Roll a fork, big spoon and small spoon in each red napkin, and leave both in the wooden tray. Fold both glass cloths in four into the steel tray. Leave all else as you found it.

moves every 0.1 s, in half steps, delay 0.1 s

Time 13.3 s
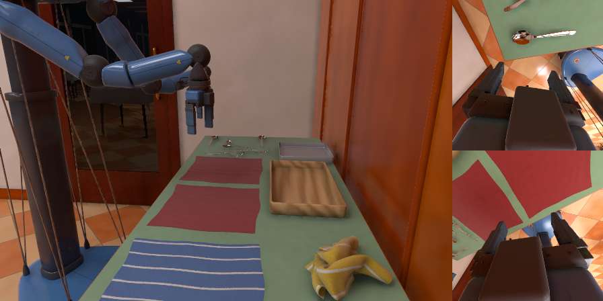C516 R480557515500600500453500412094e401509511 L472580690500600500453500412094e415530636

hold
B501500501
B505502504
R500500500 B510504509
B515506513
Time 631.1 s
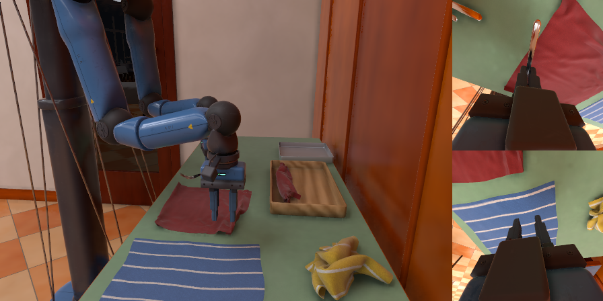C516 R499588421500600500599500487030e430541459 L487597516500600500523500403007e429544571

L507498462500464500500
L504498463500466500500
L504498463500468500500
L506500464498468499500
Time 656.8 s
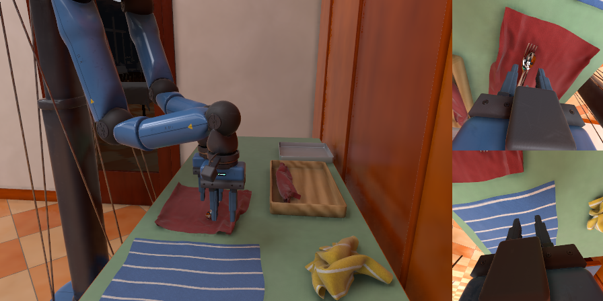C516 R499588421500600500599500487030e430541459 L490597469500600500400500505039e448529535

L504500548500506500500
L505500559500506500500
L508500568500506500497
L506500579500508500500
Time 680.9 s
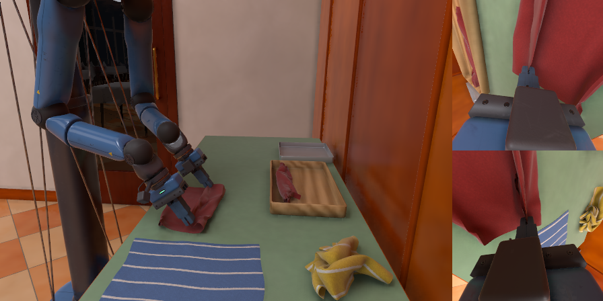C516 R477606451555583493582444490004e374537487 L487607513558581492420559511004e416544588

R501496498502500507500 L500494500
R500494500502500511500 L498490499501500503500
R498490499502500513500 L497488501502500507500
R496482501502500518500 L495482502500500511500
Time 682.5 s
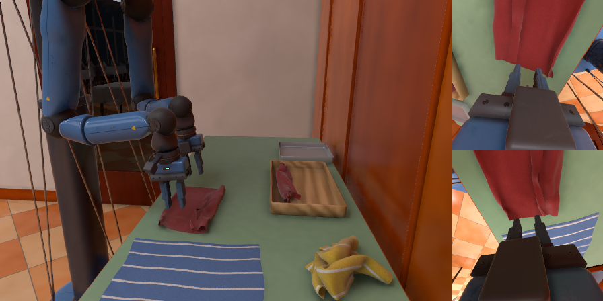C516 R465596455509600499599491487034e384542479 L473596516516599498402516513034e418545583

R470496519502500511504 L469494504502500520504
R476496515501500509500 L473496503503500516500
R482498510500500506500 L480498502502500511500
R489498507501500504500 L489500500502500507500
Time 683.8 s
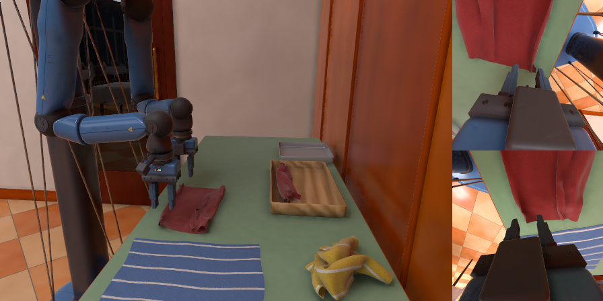C516 R456600459500600500599500487038e379540480 L463600519500600500401500514038e416545585

R492526497 L489526507
R496526499 L492524506
R498524499 L497524503
R500522500 L500522500
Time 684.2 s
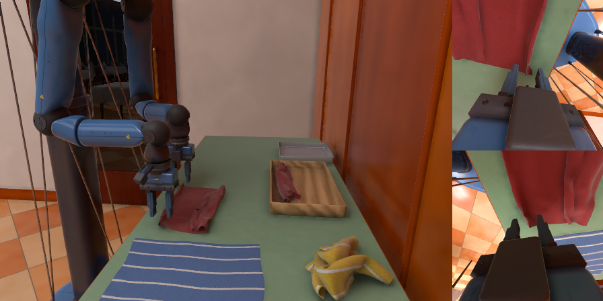C516 R455606459500600500599500487038e378540480 L460606521500600500401500514038e415544586

R500520500 L500522500
R500520500 L500520500
R500516500 L500516500
R500512500 L500512500
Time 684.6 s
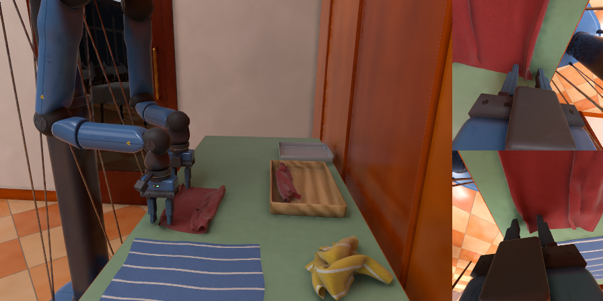C516 R455610459500600500599500487038e379540480 L460610521500600500401500514038e416544586

hold
hold
L500504500
hold
R500504500500500500481 L500504500499500502481
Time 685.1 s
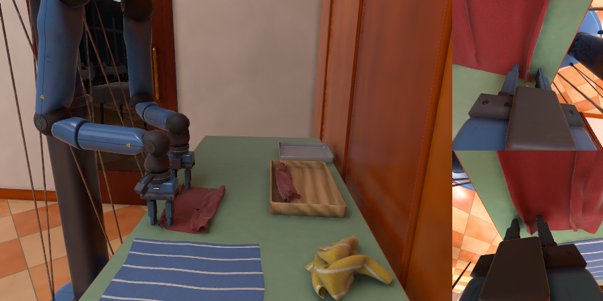C516 R455611459500600499599499487038e379540480 L461611521500600500401500514038e416544586

hold
hold
hold
R498504499
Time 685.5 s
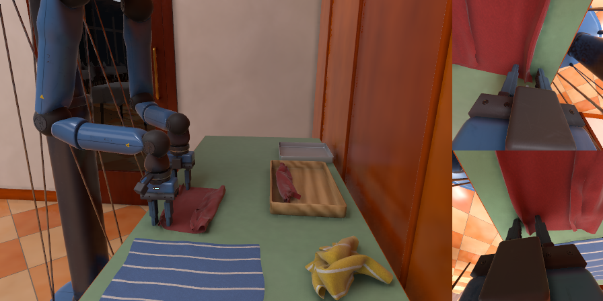C516 R455611459501600499599499487019e379540480 L461611520500600500401500513024e416544586

hold
L495504502
R496504501501500503490 L495504502502500501490
R496504499501500503490 L497504501502500501490
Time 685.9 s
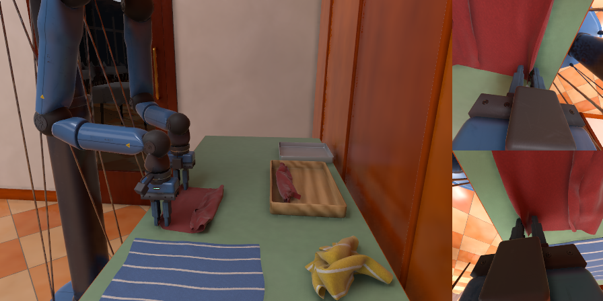C516 R455611458501600499599499487012e379540480 L461611520500600500401501514013e416544586

R496504499499500502495 L497504501499500502495
hold
L497504501499500502495
hold
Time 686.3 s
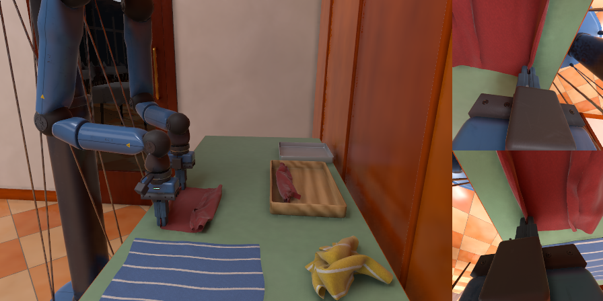C516 R455611458501600499599499487003e379540480 L461611520500600499401500514004e416544586

L497504503502500501500
hold
R496504501499500502490 L497506501502500501490
hold
hold
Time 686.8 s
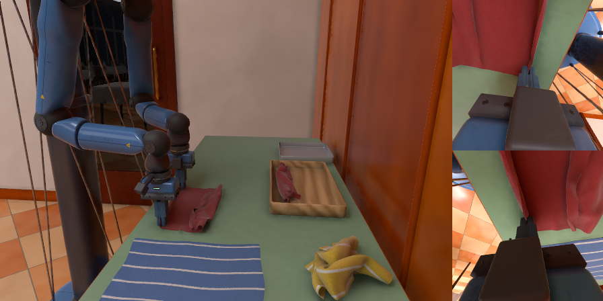C516 R455611458501600499599499487003e379540480 L461611520500600500401501513003e416544586

hold
hold
hold
R500496500 L501496504
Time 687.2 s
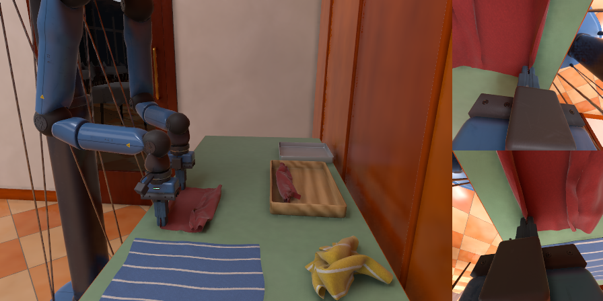C516 R455611458501600499599499487003e379540480 L461611520501600499401501514002e416544586

R504486499 L505484504
R510476497 L510474501
R512470496 L513466498
R514466496 L516464497
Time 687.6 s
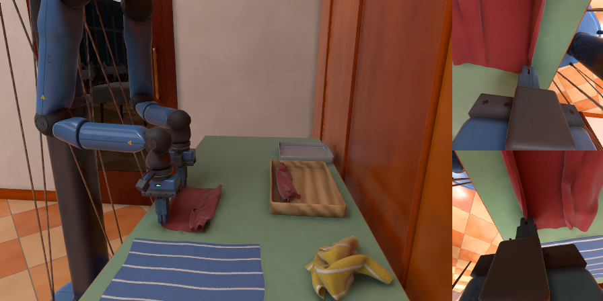C516 R456609458500600499599500487003e380540480 L462608520500600500401500514002e416545585

R516466497 L518462496
R518468496 L520464497
R520472497 L523468495
R523474495 L525472494
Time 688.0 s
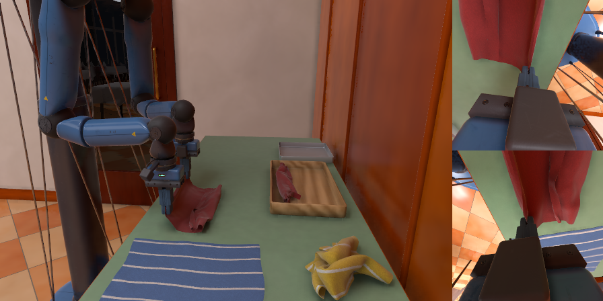C516 R460601457500600499599500487003e383541479 L466600520500600500401500514002e417545583

R525476494 L530472493
R530478492 L534474493
R537478492 L539476492
R537480492 L542478494
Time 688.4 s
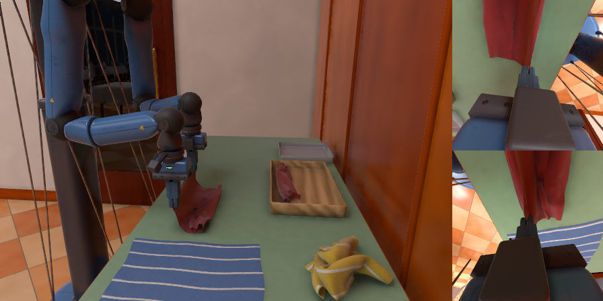C516 R467595456500600499599500487003e391543476 L474593518500600500401500514002e422545577

R539482492 L546480491
R539486490 L544484490
R539490490 L541490491
R537498490 L541498493
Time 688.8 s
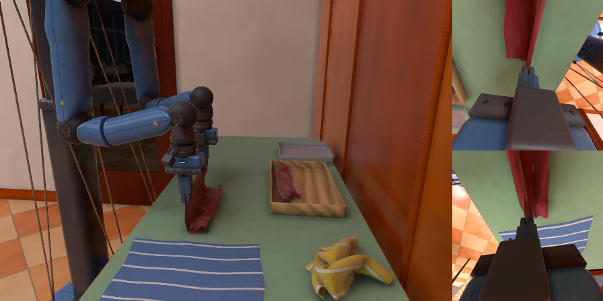C516 R474592454500600499599500487003e398544474 L482589516500600500401500514002e427544572

R537504492501500503500 L541504493499500502500
R537508492501500504500 L541510491501500504500
R537510492501500504500 L541514491502500505500
R537514492500500506500 L541516491502500505500
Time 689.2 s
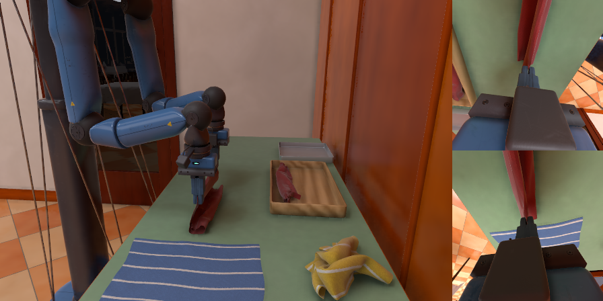C516 R483592452498600500599502487003e407545472 L491590514498600500401498514002e434543567

R535516491500500506500 L541518493500500506500
R533516490502500507500 L538520494500500506500
R532516492502500507500 L534520493501500504500
R530518493501500504500 L532522494501500504500
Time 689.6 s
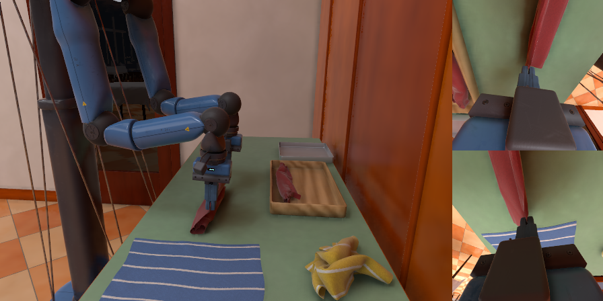C516 R492596450492600501599508487003e420544469 L502595512492600501401492514002e444539560

R528520493499500504500 L532524494501498504500
R526522492501500504500 L529526495501500504500
R524524493501500504500 L527526495501500504500
R520524497499500504500 L523524495501500504500
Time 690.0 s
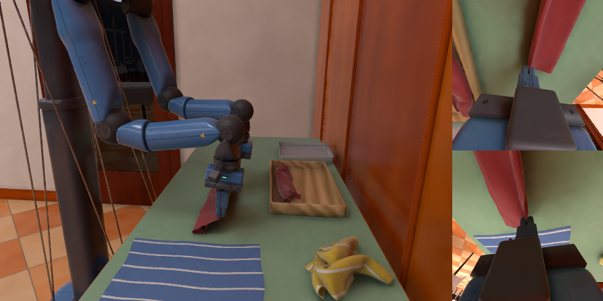C516 R498601449488599502598512487003e428542467 L508601511488599502402488513002e452536556

R518520498499500502500 L518522498501500503500
R513516498 L515520499
R511512498500500500500 L511516498
R509512499 L509512499
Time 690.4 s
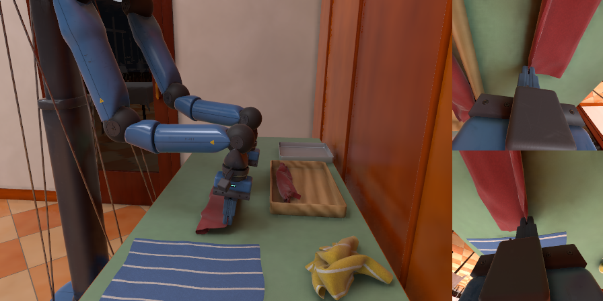C516 R502606448486599502598514487003e433541466 L512606510486599502402486513002e456533554

R507510498 L509510499
R507508498 L506510500
R504506499 L506508500
R503502499
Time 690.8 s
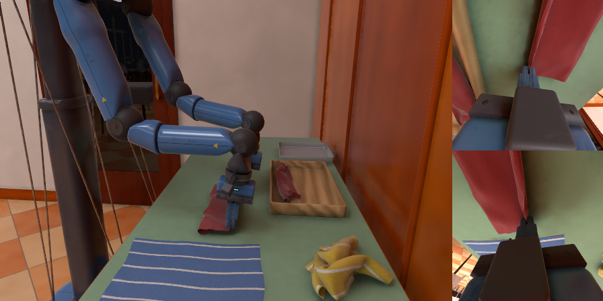C516 R503608448486599501598514487003e434540466 L514608510486599502402486513002e458532553

hold
hold
hold
hold
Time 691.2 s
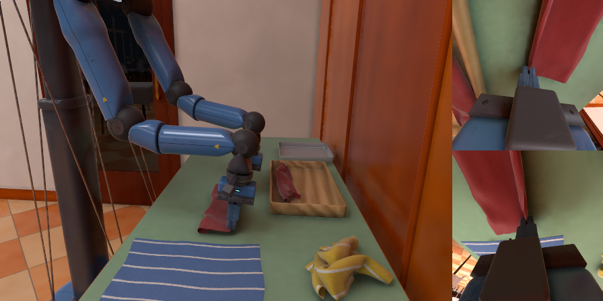C516 R504608448486599501598514487003e435540466 L514608510486599502402486513002e458532553

hold
R500500500 L504500501
R503500499 L508500503
R504500499 L510500501
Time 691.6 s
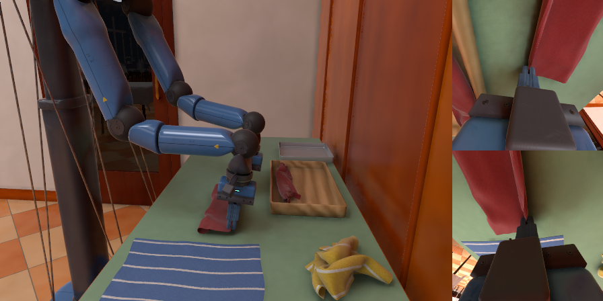C516 R504608448486599501598514487003e434540466 L515608510486599502402486513002e459532553

R504500499 L510500501
R504498499 L509500503
R503498499500500500515 L508498503500500500516
L504498501
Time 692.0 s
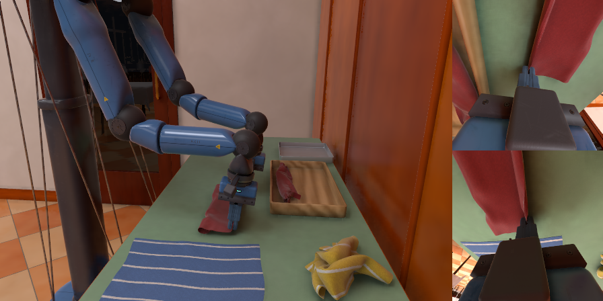C516 R505609448486599502598514487003e435540465 L517609510486599502402486513002e460531552

hold
R501498498
hold
hold
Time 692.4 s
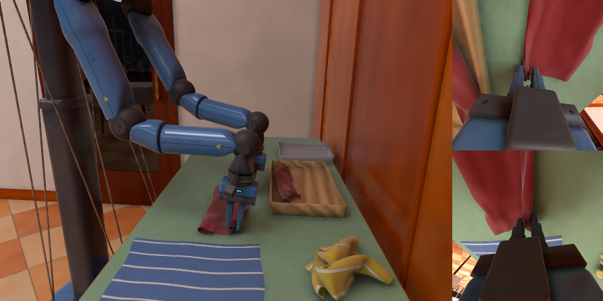C516 R505608448486599502598514487018e436540465 L517608510486599502402486513018e461531552

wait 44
R500498500500500500504 L500498500500500500504
R502490501 L502490501
R504478499500500500508 L504478501500500500508
R505468498 L506468502
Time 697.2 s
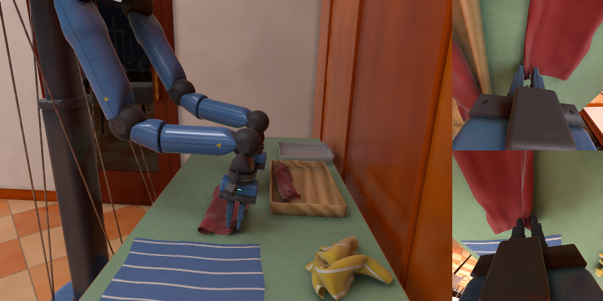C516 R505607448486599502598514487020e436540465 L518607510486599502402486513018e461531552

R506462496500500500504 L508462503500500500512
R505464498 L508464503
R504472499500500500506 L504472501500500500507
R496484501 L496484501
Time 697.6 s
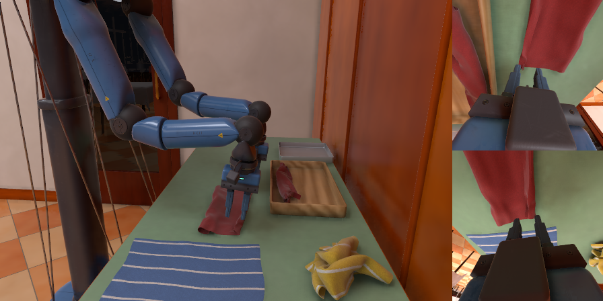C516 R506599447487599502598513487036e437539465 L519599511487599502402486513037e461531553

R485492501499500497505 L483494500501500498507
R471498503499500496500 L468498500499500496500
R462498506498500493506 L456496499498500493507
R455498508499500491500 L448496499499500491500
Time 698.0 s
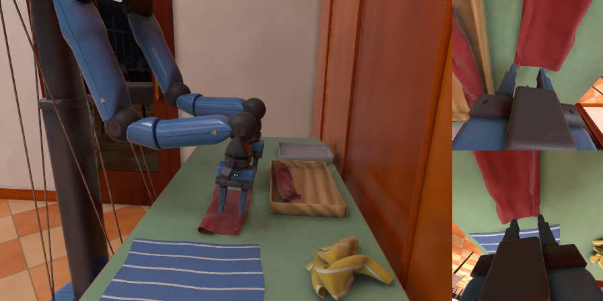C516 R501598448490599501599510487047e429542467 L513597511490599501401490513051e454535556

R453498507500500489506 L446498498500500489508
R453498507500500489500 L448500499499500491500
R458498506499500491505 L451500500499500491507
R466500505498500493500 L460500499498500493500
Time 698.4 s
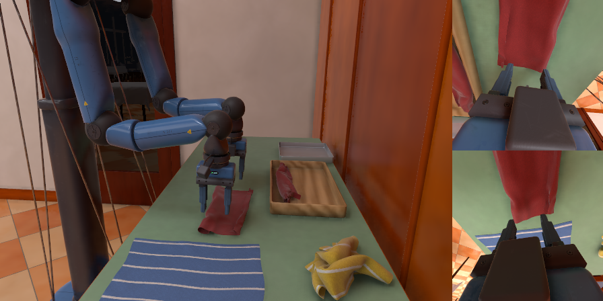C516 R492597449497600500599503487058e418544469 L503597510497600501401497513065e444539560

R475500504499500496500 L469500498499500496500
R487500502 L483500500
R496500501
hold
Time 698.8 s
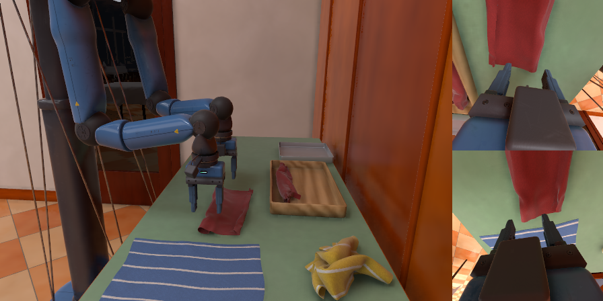C516 R487597450500600500599500487058e410545471 L497597510500600500401500513066e438542563

hold
R498510499 L497508501
R497518497 L496518505
R493526495 L493526508
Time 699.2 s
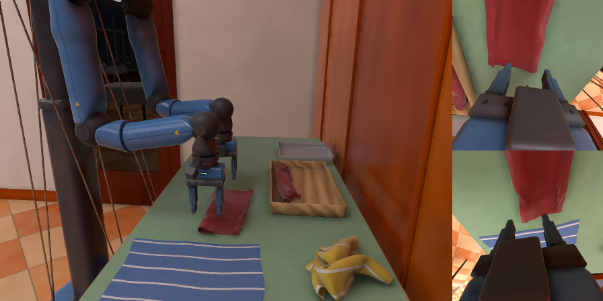C516 R487599450500600500599500487058e410545471 L497598510500600500401500513066e438542563

R493530495500500500491 L493528508500500500496
R495530496 L496528505
R497526497 L499528504
R498524499 L499526502
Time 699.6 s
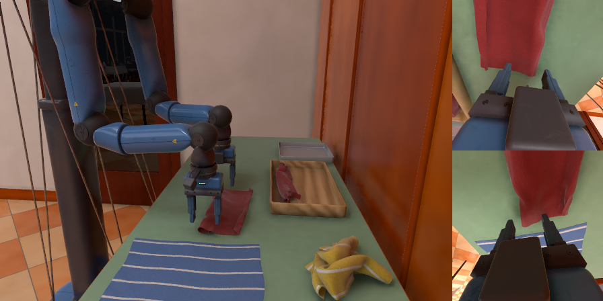C516 R486605449500600500599500487058e410545471 L496605512500600500401500513066e437542565

R500522500 L497522501
R500520500 L497518501
R500518500 L500518500
R500514500 L500516500
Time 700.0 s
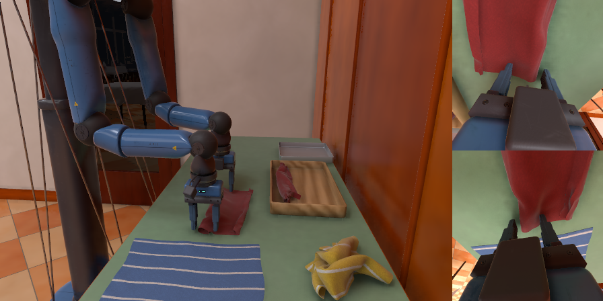C516 R486611449500600500599500487049e410545471 L496610512500600500401499513062e437542565

R500510500 L500510500
L500504500
R498504499 L500504500
hold
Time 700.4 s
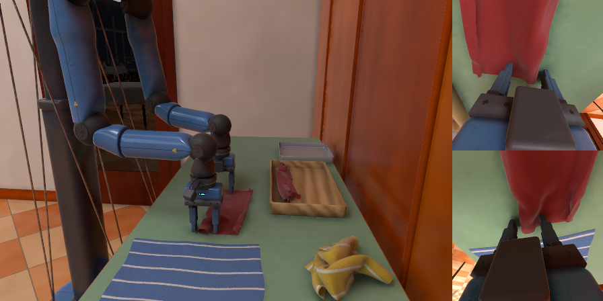C516 R486611449501600500599499487049e410545471 L496611512500600500401500513062e437542565

hold
R500504500499500502476 L500504500500500500469
hold
hold
hold
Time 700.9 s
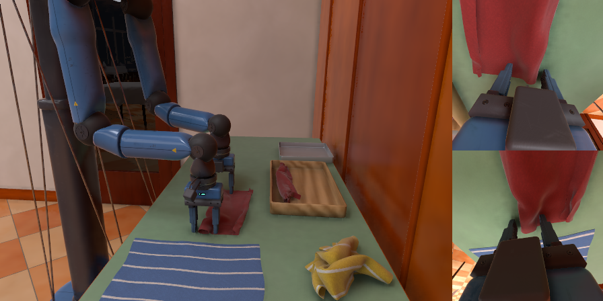C516 R486611449500600499599499487042e410545471 L496611512501600500401501513061e436542565

hold
R496504501
hold
R496504501500500500497
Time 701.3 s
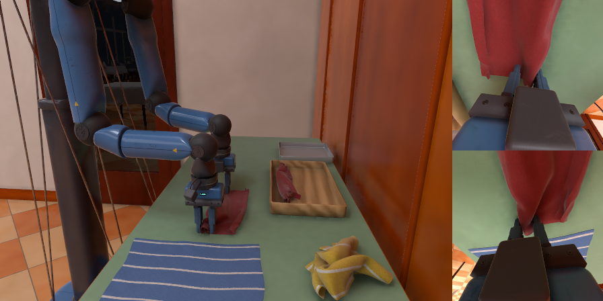C516 R486611449501600499599499487025e410545471 L496611512501600500401501513031e437542565

hold
R496504501501500503500
R496504501501500503490 L497504501501500503490
R497504501499500502490 L497504501501500503490
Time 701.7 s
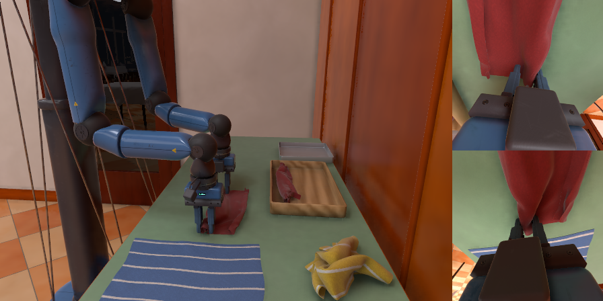C516 R486611449501600500599499487016e410545471 L496611512501600500401501513031e436542565

R497504501499500502494 L497504503499500502490
R496504501501500503494
R496504501501500503494 L496504501501500503490
L497504501501500503490
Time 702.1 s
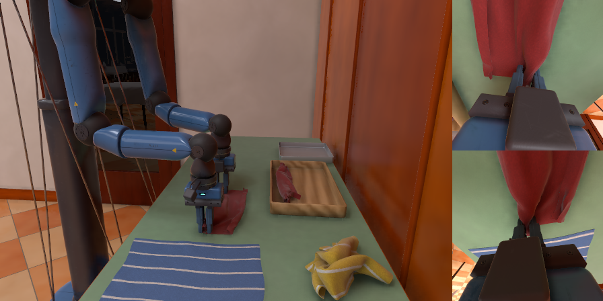C516 R486611449500600499599500487007e410545471 L496611512500600499401500513012e437542565

L497504503502500501494
L497504503502500501494
hold
hold
hold
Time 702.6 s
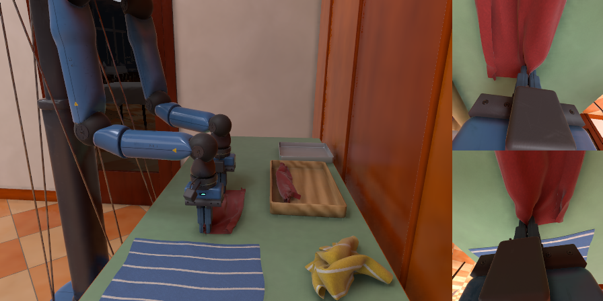C516 R486611449500600499599500487007e410545471 L496611512500600500401500513007e437542565

hold
hold
hold
hold
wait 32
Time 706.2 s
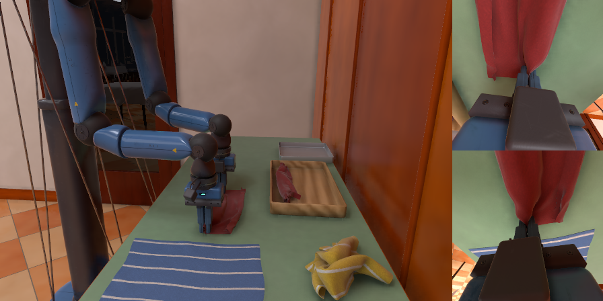C516 R486611449500600499599500487007e410545471 L496611512500600500401500513007e437542565

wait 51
R497500501500500500500 L496500501
R497494501 L496494501500500500500
R498486499501500498500 L497488501
R498482499 L497482501501500498500
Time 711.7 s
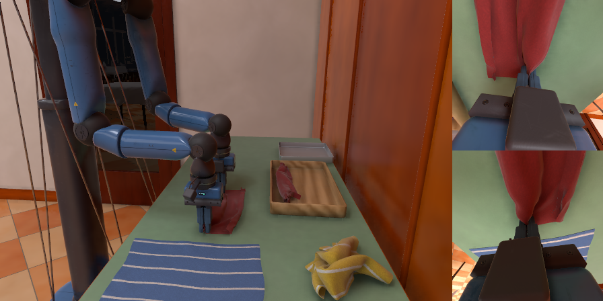C516 R486611449501600499599499487006e409545472 L496610512501600500401501513006e436542565

R499480502499500497500 L497480501
R501478503 L498478499499500497500
R500476500499500497500 L498478499499500496500
R500476500501500496490 L498478499
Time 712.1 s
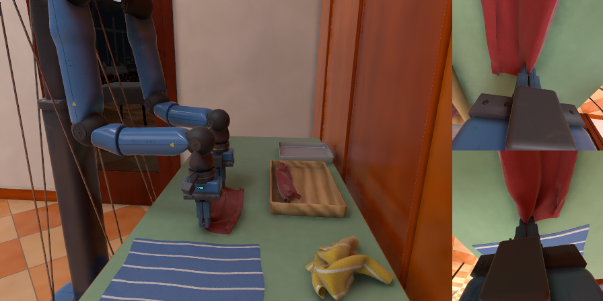C516 R486606449502600499599497487006e407545472 L495606512502600500401502513006e434543566

R500480500 L500480500
R499482502499500497500 L498482499499500497500
R497486501 L498484499
R498490499 L498488499
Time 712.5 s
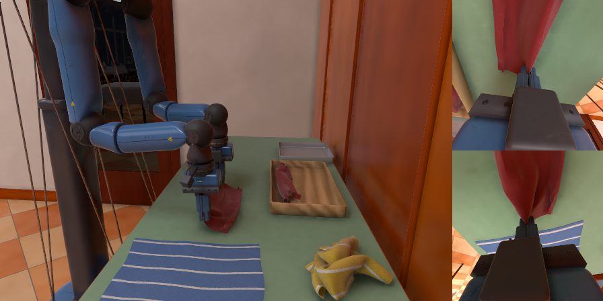C516 R486602449505600499599495487005e407545472 L495602512504600499401504513006e434543567

R500494500
hold
hold
hold
